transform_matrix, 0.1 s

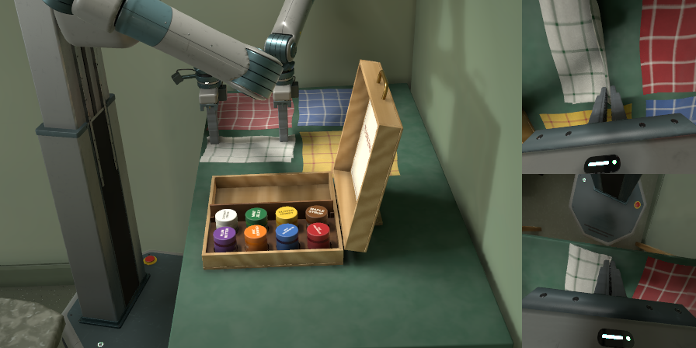R 232 104 819, 0 0 -100, -23 97 0, 2. L 421 147 819, 0 0 -100, -22 97 0, 9. Base. Camera 811 -1515 1751, -23 82 -52, 97 24 -5
right matrix: -0.974 -0.225 -0.002 0.232 -0.225 0.974 -0.004 0.104 0.003 -0.004 -1.000 0.819; gripper: 0.002
left matrix: -0.975 -0.222 0.000 0.421 -0.222 0.975 -0.004 0.147 0.001 -0.004 -1.000 0.819; gripper: 0.009
base: 0.000 0.000 0.000

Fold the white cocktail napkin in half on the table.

right matrix: -0.974 -0.225 -0.003 0.232 -0.225 0.974 -0.005 0.106 0.004 -0.004 -1.000 0.818; gripper: 0.012
left matrix: -0.975 -0.223 0.000 0.421 -0.223 0.975 -0.005 0.148 0.001 -0.005 -1.000 0.819; gripper: 0.005
